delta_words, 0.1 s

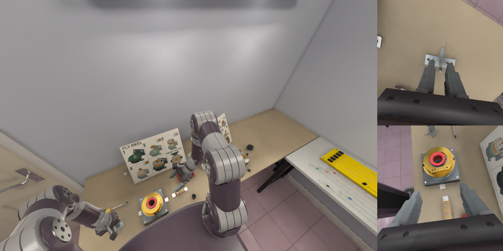R -84 753 302, -59 75 -29, -45 -1 89, 75. L -416 906 121, 0 100 -1, -75 0 -67, 22. Base. Camera 947, 0 69 73, 100 0 0

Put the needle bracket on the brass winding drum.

R right 0 L down 11 near 1 tipaway 0 B500500500
